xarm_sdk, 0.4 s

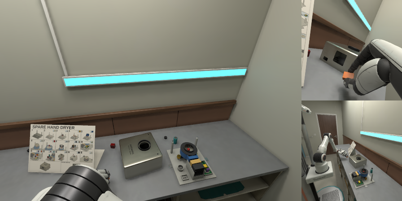R 499 284 61, 52 -42 -74, 31 -72 62, 6, tips 22 47 177, 22 85 178, 9 64 89, -15 61 79, -31 59 72. Base. Camera 30 137 776, 86 -21 -47, -24 -97 0
arm.set_servo_cartesian([499.1, 284.1, 60.7, 140.1, -14.2, 34.5])
arm.set_gripper_position(37)
arm.move_thumb(21.5, 47.4, 176.5)
arm.move_index(22.2, 85.3, 178.2)
arm.move_middle(9.4, 64.0, 89.4)
arm.move_ring(-14.6, 61.1, 79.3)
arm.move_little(-31.1, 59.2, 72.3)
base.move(0.0, 0.0, 0.0)

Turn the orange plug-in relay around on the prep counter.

arm.set_servo_cartesian([497.5, 284.6, 61.8, 135.1, -3.5, 47.5])
arm.set_gripper_position(0)
arm.move_thumb(22.5, 60.2, 172.7)
arm.move_index(24.1, 72.6, 174.2)
arm.move_middle(9.3, 63.6, 89.6)
arm.move_ring(-14.1, 60.8, 79.4)
arm.move_little(-30.4, 59.2, 72.3)
base.move(0.2, 0.0, 0.0)
